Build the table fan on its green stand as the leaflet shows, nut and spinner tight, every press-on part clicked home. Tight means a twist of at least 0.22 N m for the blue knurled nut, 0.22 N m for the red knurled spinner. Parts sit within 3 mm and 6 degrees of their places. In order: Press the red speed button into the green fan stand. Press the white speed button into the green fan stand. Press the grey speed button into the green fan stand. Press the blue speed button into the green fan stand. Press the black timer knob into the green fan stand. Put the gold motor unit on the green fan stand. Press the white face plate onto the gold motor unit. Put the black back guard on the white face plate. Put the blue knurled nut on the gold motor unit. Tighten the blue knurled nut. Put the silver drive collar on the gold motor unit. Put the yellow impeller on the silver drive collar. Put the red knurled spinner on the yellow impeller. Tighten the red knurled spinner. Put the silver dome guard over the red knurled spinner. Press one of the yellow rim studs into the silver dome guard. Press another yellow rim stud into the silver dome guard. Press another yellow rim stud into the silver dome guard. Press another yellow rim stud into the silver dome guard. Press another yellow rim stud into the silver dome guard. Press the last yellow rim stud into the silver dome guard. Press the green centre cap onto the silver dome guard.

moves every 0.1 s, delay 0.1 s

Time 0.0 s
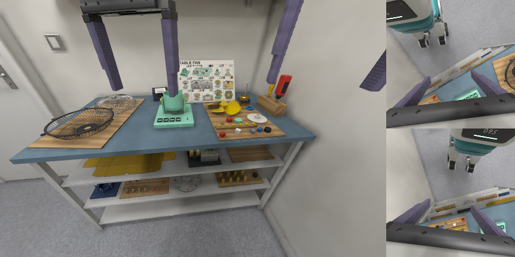C534 R552511305500600500404500528128e573468237 L473519318500600500404500528128e415475278 E517534

hold
R500498500 L500498500
R500494500e500494500 L500494500e500494500
R500488500e500487500 L500488500e500487500
R500483500e500482500 L500483500e500482500
R500478500e500480501 L500478500e501480500
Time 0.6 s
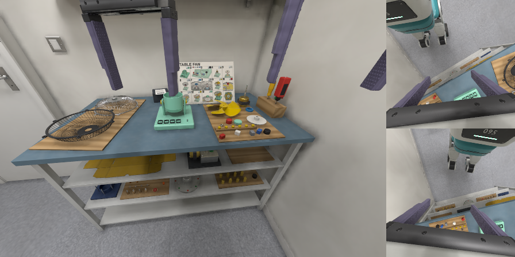C534 R552511305500600500404500528128e573468237 L473518319500600500404500528128e415474278 E517534

R500474500e498480502 L500474500e502478500
R500477500e499480501 L500476500e501479500
R500480500e500480500 L500480500e500480500
R500481500e500480500 L500481500e500480500
R500480500e500480500 L500480500e500480500
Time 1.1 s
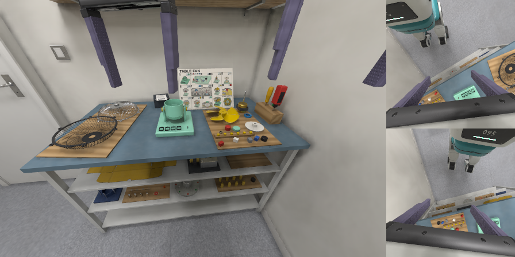C534 R552510305500600500404500528128e573469238 L473517319500600500404500528128e415475278 E517534

R500479500e500480500 L500479500e500480500
R500481500e500480500 L500481500e499480500
R500481500e500480500 L500481500e500480500
R500480500e500480500 L500480500e500480500
R500480500e500480500 L500480500e500480500
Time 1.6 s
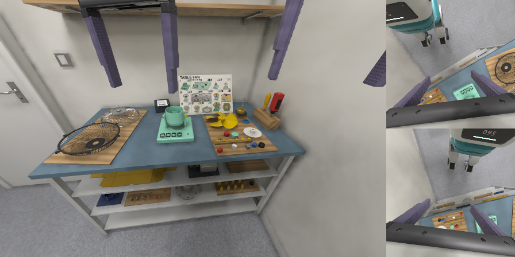C534 R552510305500600500404500528128e573468238 L473517318500600500404500528128e415474277 E517534

R500481500e500480500 L500481500e499480500
R500481500e500480500 L500481500e499480500
R500480500e500480500 L500481500e500480500
R500480500e500480500 L500480500e500480500
R500482500e501480500 L500481500e499480500
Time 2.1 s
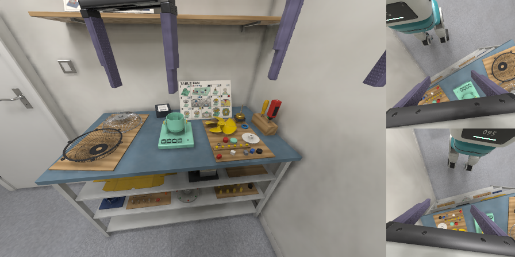C534 R552510305500600500404500528128e573469238 L473517318500600500404500528128e415475277 E517534

R500485500e502480499 L500485500e498481501
R500491500e502485499 L500491500e498486501
hold
hold
hold
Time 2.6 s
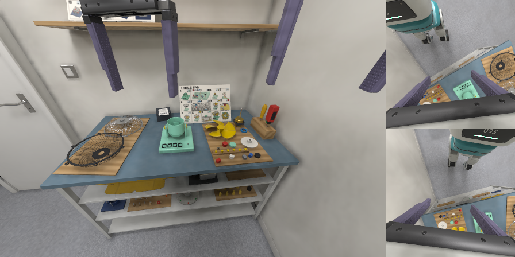C534 R552512305500600500404500528128e574468237 L473519318500600500404500528128e415475278 E517534

hold
R500499500
B503500503
B512500512
B523500524
B535501535
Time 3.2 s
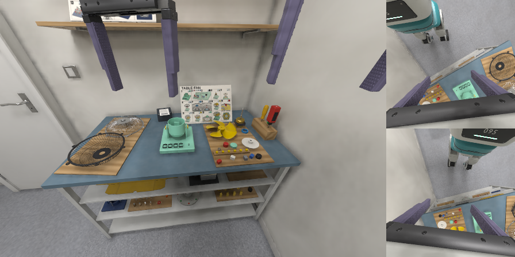C534 R552511305500600500404500528128e574468240 L473519318500600500404500528128e414475279 E517534

R499501503 B544502545
L499501502 B552503553
B558503559
B562503563
B564504565
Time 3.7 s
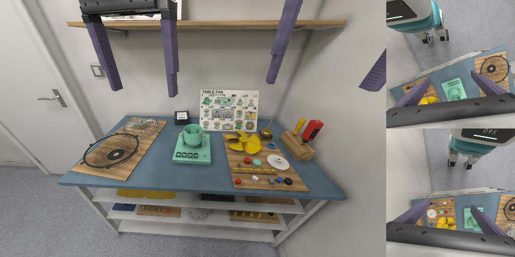C534 R552511305500600500404500528128e573468238 L473519319500600500404500528128e414475278 E517534

R499500501 L499500500 B563504565
B560504562
B556503558
B549503551
B541502542
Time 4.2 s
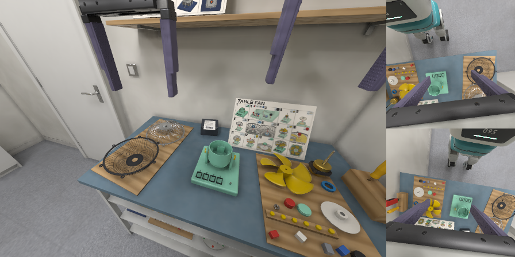C534 R551512305500600500404500528128e573468241 L473519318500600500404500528128e414475278 E517534

R500499498 L500499498 B531501532
B520500521
R501499497 L501499498 B509500510
R501499497 L501499498
hold
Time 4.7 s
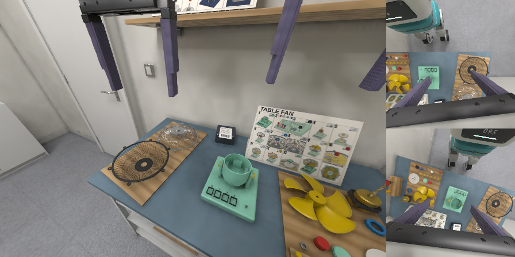C534 R552512305500600500404500528128e573468237 L473519318500600500404500528128e415475277 E517534

hold
L500500501
hold
hold
hold
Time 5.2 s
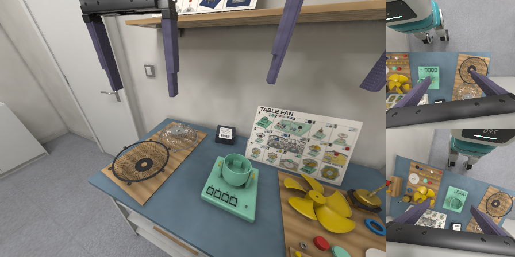C534 R552511305500600500404500528128e574468237 L473519318500600500404500528128e415475278 E517534

E494503
E473513
E442529
E412543
E398550
E404547
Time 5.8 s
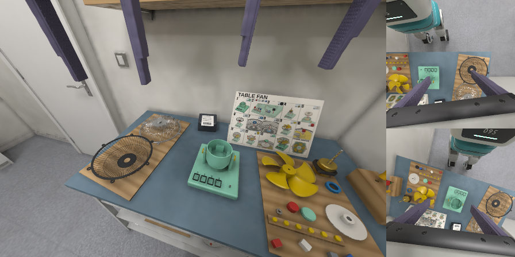C540 R535509315500600500400500509128e570466253 L455516312500600500400500508128e406472261 E505540

E431534
hold
hold
hold
hold
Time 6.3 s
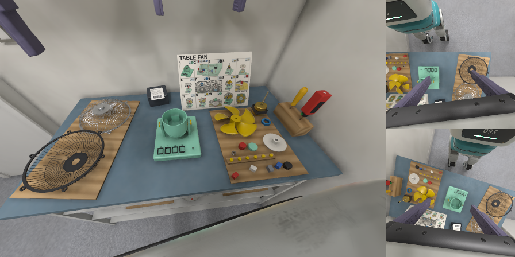C550 R503506324500600500404500473128e557462278 L429513294500600500404500473128e401469229 E485550

hold
hold
R501502500500500500460 L499502500500500500460
R504512497500499500460e514502504 L491510499500498498460e485511499
R508524494500498500460e527506510 L481521498501497496460e469524499
R513538491500497500460e539513518 L469533498502495495460e459534492
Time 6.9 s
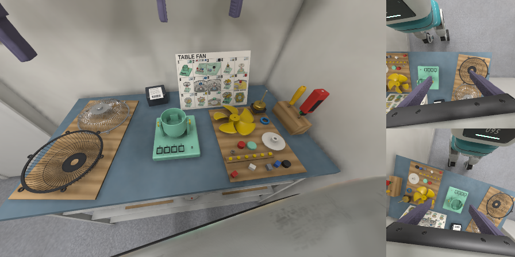C550 R504511323500600500404500471096e563464281 L425518294503600501404503471096e394474228 E485550

R517548489500496500460e546520522 L461542497503493493460e459537483
R520553488500496500463e542520517 L458546496503493492460e459545479
R520555487500495500500 L457547496503493492460e464548479
R520556486499495500500e534523513 L456548496503492493480
R520557486499495500500e531526514 L457548496503492493500
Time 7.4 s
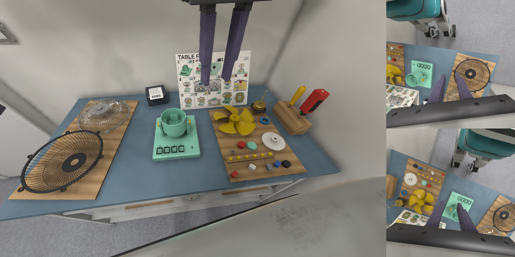C550 R514537317500600501407500464040e581472288 L404540292516599507410517460029e376493219 E485550

R521557487499495500500e526522508 L458547496504493493500
R521556486500496500500e522519505 L457547496504493493500e486546476
R520556486500496500500e520519506 L456547496504492493500
R520556486499495500500e519525510 L456548496504492494500
R521556486499495500500e520536514 L457548496505493494500
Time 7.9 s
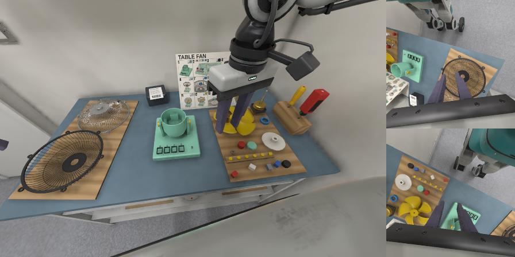C550 R526573309500600500411500455040e598487294 L378570289529594519422535448029e367520204 E485550

R520556487500495500500e521543515 L457548496505493494500
R520556487500495500500e520546512 L457547496505492494500
R520555487500496500500e520547508 L457547496505492494500
R520554488501496500500e518548504 L458546496505492495500e498510504
R518550489501496500500e516545500 L460543497505493496500e497508510
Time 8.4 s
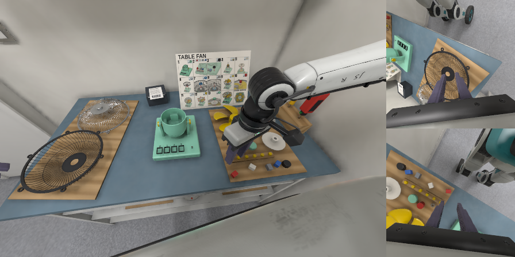C550 R537604302500600500415500447040e609513300 L354596287537587532435549442029e367528201 E485550

R514538491500497500500e513535497 L468534498505494497500
R510525494500498500500 L478522500504496498500
R505513497 L489511501
hold
hold
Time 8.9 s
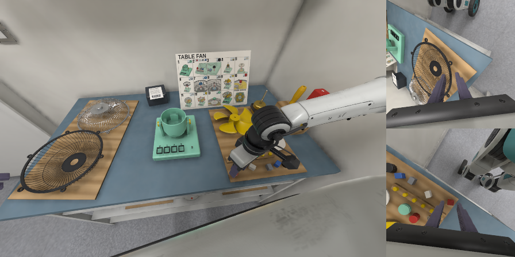C550 R542616299500600500417499445040e613523299 L344607286539584538440554441029e366530206 E485550

hold
L500500500500499500500
hold
R500505501500499500500
R499514501
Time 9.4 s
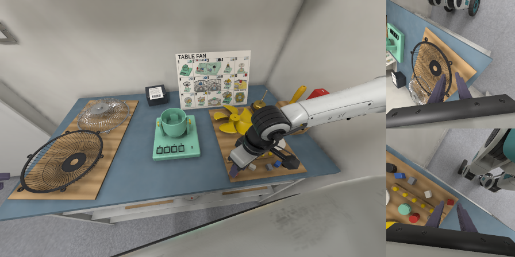C550 R542617299500600500417500444040e612523299 L344607286538584539441554441029e366530206 E485550

R499520501500499500500e496514505
R499520501e497516504
R500514501e497511502
R500506500e500505500
hold
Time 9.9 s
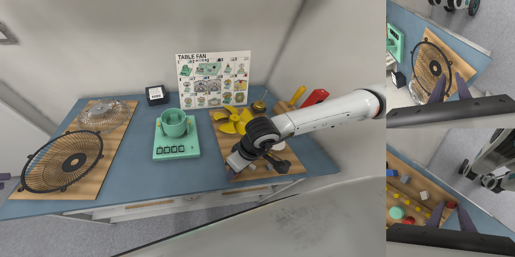C550 R541625299500600500417500444040e611529301 L344607286538584539441554440029e366530206 E485550

hold
R500500500500500500470
hold
hold
hold
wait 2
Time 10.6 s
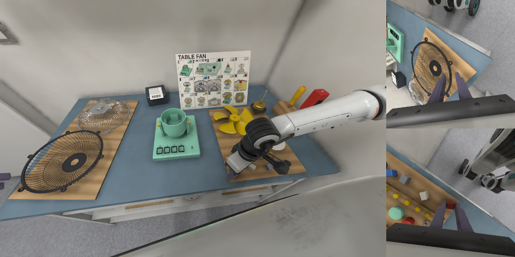C550 R541625299500600500417500444023e611529301 L344607286538584539441554441029e366530206 E485550

hold
hold
R492491503500506500500
R481483507500514500500
R464482512500527499500 L500500500
R449484517500540500500
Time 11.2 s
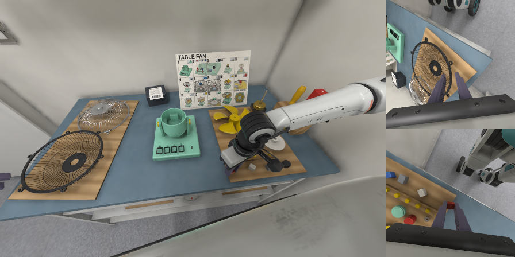C550 R532620302500600500407500464023e603527307 L344607286538584539441554441029e366530206 E485550

R441485518500546501500e445494529
R439486519500547501500e443493524
R438487520500548501500
R438489520500548501500
R439490520501548501500
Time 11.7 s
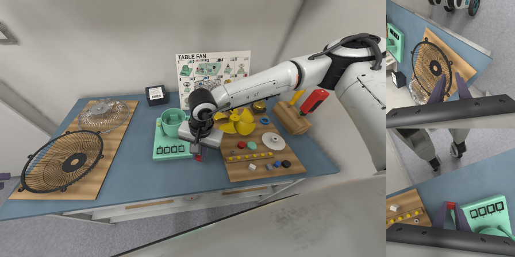C550 R499612313501600499414501551023e571525319 L344607286538584539441554440029e366530205 E485550

R439490520501548501500
R440491520501547501500
R444494519501544501500
R458499515502534501500
R474504510502522501500
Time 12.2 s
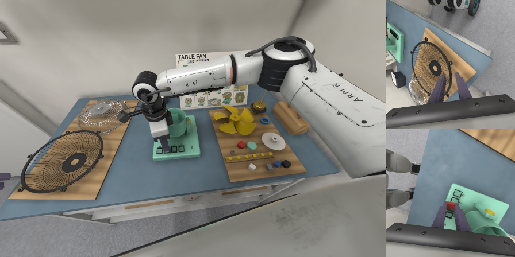C550 R468608322501600499479501598023e542527318 L344607286538584539441554440029e366530205 E485550

R488504507501511501500
R497502504
hold
hold
hold
hold
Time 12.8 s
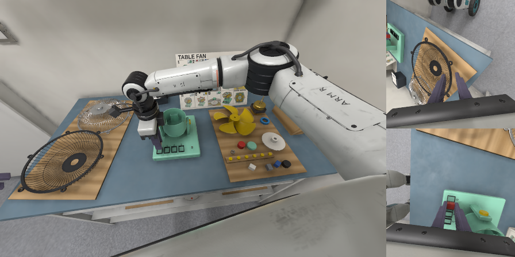C550 R465609323500600500488500599023e539528317 L344607286538584539441554441029e366530205 E485550

R498508500500501500500
R496515500
R495517499
R496515500
R498510500
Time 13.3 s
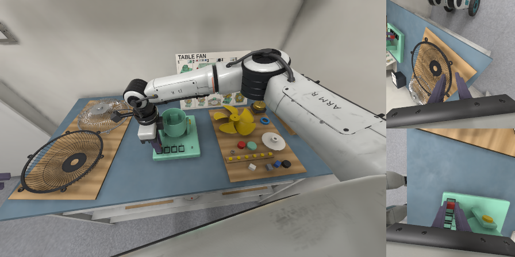C550 R463616323500600500489500599023e536531317 L344607286538584539441554440029e366530206 E485550

R499505500
R500505500
R500507500e499499500
R500510500e497500499
R500511500e499504499
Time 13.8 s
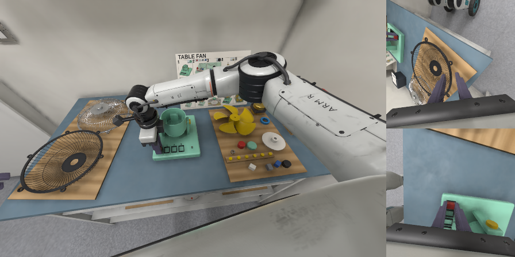C550 R463619323500600500489500599023e535532317 L344606286538584539441554441029e366530205 E485550

Re500506500 Le499500500
hold
R500506499
R500502499
R500500500
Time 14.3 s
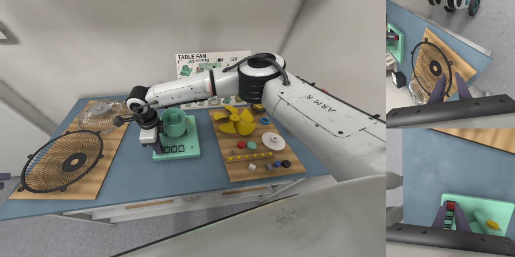C550 R463619323500600500489500599023e535532317 L344607286538584539441554441029e366530205 E485550

R500498500
R500497500
hold
hold
R500500500
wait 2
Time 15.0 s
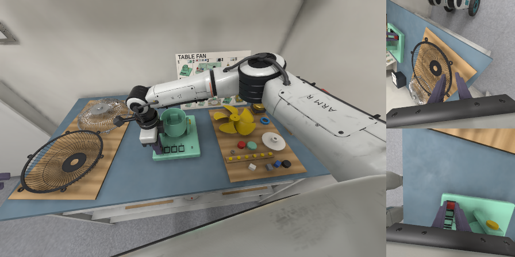C550 R463619323500600500489500599023e536532317 L344607286538584539441554441029e366530205 E485550

hold
R500500500500500500510
R500500500500500500508
hold
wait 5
R504489499
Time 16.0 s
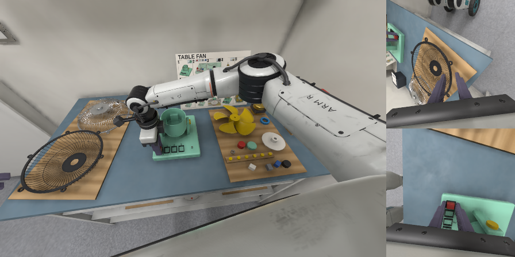C550 R463619323500600500489500599031e536532317 L344607286538584539441554441029e366530205 E485550

R511478497500498500500
R529480494500492500500
R548489491500488500500
R558496490500486500500
R560499489499485499500
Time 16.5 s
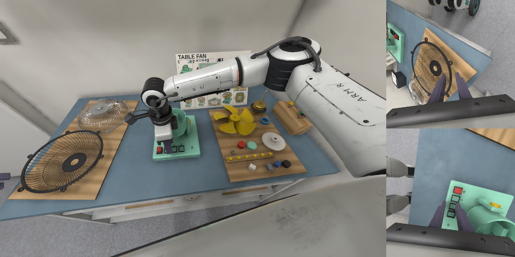C550 R482611320499600501474499596031e556525320 L344607286538584539441554441029e366530205 E485550

R560501488499485499500
R560503488499485499500
R561504488499485499500e557496487
R561505488499484499500e557497482
R560505488500484499500e556501477
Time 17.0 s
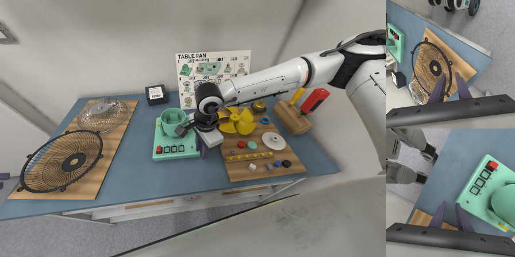C550 R515612314499600500447499585031e588523315 L344606286538584539441554441029e366530205 E485550

R560504489500485499500e555502471
R561505489499485498500
R560505489499485498500
R558504489500486499500
R554504490500487499500
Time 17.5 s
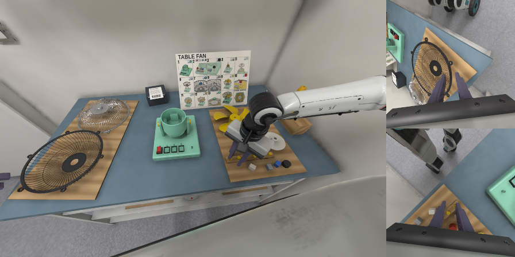C550 R548614308499600501425499566031e619527292 L344607286538584539441554441029e366530205 E485550

R542504492499489499500
R529503494499493499500
R514501497500497499500
hold
R501500501
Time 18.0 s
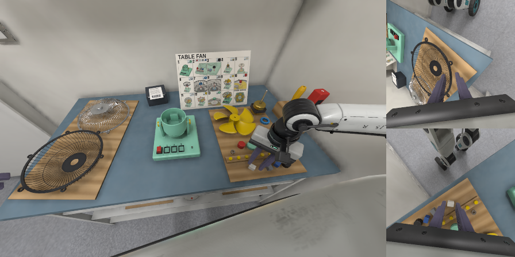C550 R561615305499600500418499557031e629531277 L344607286538584539441554441029e366530205 E485550

R501500501500500499500
R500502500
R500509500
R500517501
R499520501
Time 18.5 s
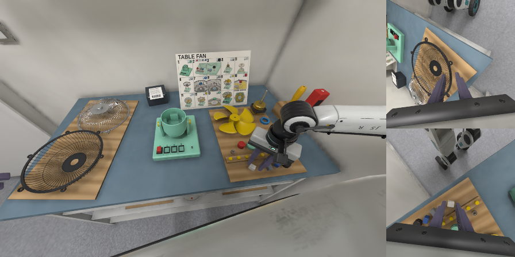C550 R561619305500600500418500557031e628531279 L344607286538584539441554441029e366530205 E485550

R499518500
R500511500500499500500
hold
R500500500500500500500
R500500500500500500480
hold
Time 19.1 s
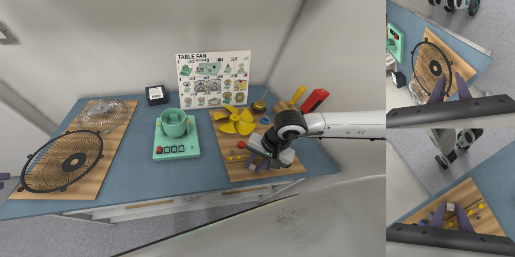C550 R561625305500600500418500557031e627532281 L344607286538584539441554441029e366530205 E485550

hold
hold
hold
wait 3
R494489501500502500500
R485479503500505500500e492491512
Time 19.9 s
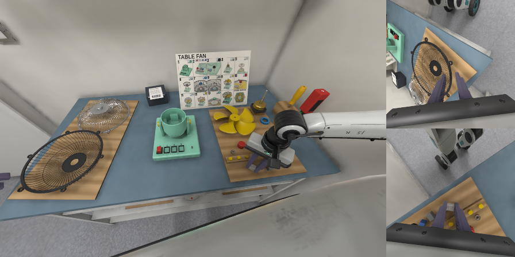C550 R560624305500600500418500557023e627532281 L344607286538584539441554441029e366530205 E485550

R467478508500509500500e476486534
R450482512500513500500
R441485513500516500500
R439488512500517501500
R438490512500517501500e442491540
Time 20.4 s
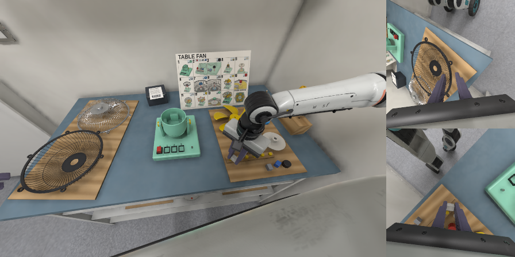C550 R534613311501600500435501576023e605525306 L344607286538584539441554440029e366530205 E485550

R437491513500517501500e440493533
R437492514500517501500e442494525
R438493514500517501500
R438493514501517501500
R438494514501517501500
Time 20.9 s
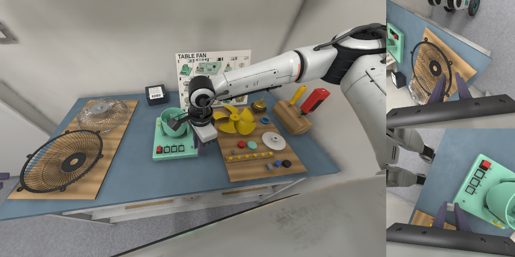C550 R499608318501600499464501593023e570521319 L344606286538584539441554440029e366530205 E485550

R439496514501517501500
R443498513501516501500
R458501510501511501500
R475505507501507501500
R488505505
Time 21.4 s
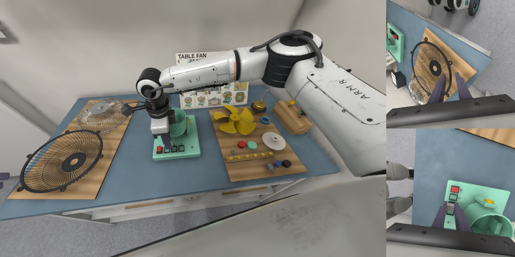C550 R474607323501600499486501599023e548524319 L344606286538584539441554440029e366530205 E485550

R496502502501501501500
hold
hold
hold
hold
R498508500
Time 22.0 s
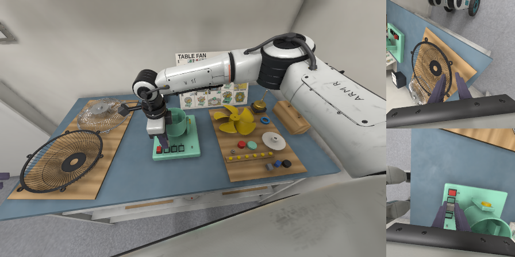C550 R471608324500600500488500599023e545525319 L344606286538584539441554441029e366530205 E485550

R496516500
R496517500
R496514500
R498510500
R499506500
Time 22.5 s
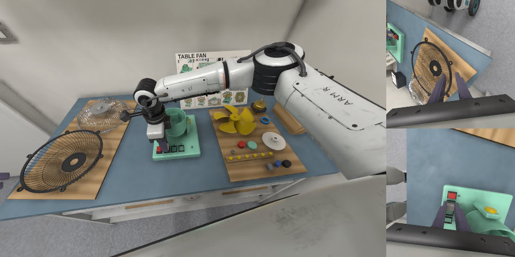C550 R470615324500600500489500599023e542529318 L344606286538584539441554441029e366530205 E485550

R500505500
R500507500
R500510500
R500511500
R500510499
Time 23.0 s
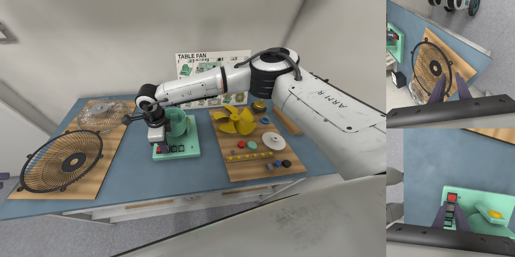C550 R470618324500600500489500599023e541531318 L344606286538584539441554441029e366530205 E485550

hold
R500506499
R500503500
R500500500
R500498500
